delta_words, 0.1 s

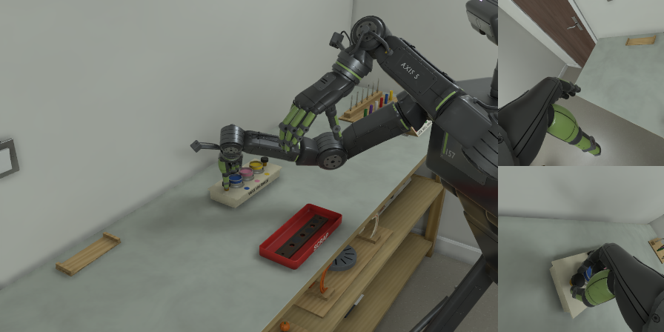R -71 811 1461, 0 100 1, -9 -1 100, 13, tips 15 28 124, 16 67 125, 6 43 65, -9 40 58, -22 41 53. L 124 434 957, 0 100 0, 94 0 33, 96, tips 15 12 123, 21 -106 124, 4 -106 125, -13 -107 122, -28 -104 102. Base. Camera 885, 0 46 89, 100 0 0

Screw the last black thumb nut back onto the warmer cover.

R right 2 down 1 ccw 23 open 2t500499500i500501500m500500500r500500500l500500500 L right 1 up 1 away 1 tipaway 0 B500500500
